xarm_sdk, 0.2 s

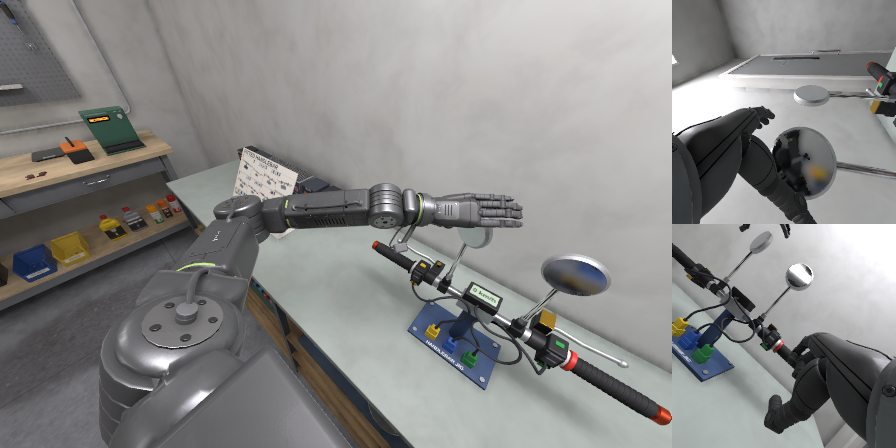R 391 -211 159, 62 16 -77, 75 19 64, 31, tips 12 9 91, 13 69 91, 5 36 62, -8 34 55, -18 32 50. L 571 93 394, 81 -30 -50, -1 85 -53, 81, tips 12 31 89, 18 -110 90, 3 -110 91, -11 -111 88, -26 -104 71. Base. Head 43 40. Camera 115 58 691, 56 53 -64, 69 -73 0
right.set_servo_cartesian([390.6, -211.1, 159.3, 140.3, -0.2, 104.7])
right.set_gripper_position(332)
right.move_thumb(12.4, 8.8, 91.3)
right.move_index(12.7, 69.4, 91.3)
right.move_middle(5.1, 36.4, 61.9)
right.move_ring(-8.4, 33.9, 55.4)
right.move_little(-18.1, 32.4, 49.9)
left.set_servo_cartesian([571.4, 92.6, 394.5, -133.3, 43.4, -143.3])
left.set_gripper_position(850)
left.move_thumb(12.4, 31.1, 88.7)
left.move_index(17.9, -110.4, 90.1)
left.move_middle(3.2, -110.3, 90.8)
left.move_ring(-10.7, -111.1, 88.0)
left.move_little(-25.5, -104.3, 71.0)
base.move(0.0, 0.0, 0.0)
head.move(43.4, 39.8)

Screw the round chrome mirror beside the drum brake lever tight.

right.set_servo_cartesian([390.6, -211.3, 159.1, 140.3, -0.2, 104.7])
right.set_gripper_position(331)
right.move_thumb(12.5, 8.8, 91.3)
right.move_index(12.7, 69.6, 91.4)
right.move_little(-17.7, 32.5, 49.4)
left.set_servo_cartesian([577.8, 91.2, 399.8, -133.2, 33.4, -137.2])
left.move_thumb(12.3, 31.2, 89.0)
left.move_index(18.0, -110.4, 90.0)
left.move_middle(3.4, -110.2, 91.2)
left.move_ring(-10.7, -111.3, 87.9)
left.move_little(-25.6, -105.5, 70.3)
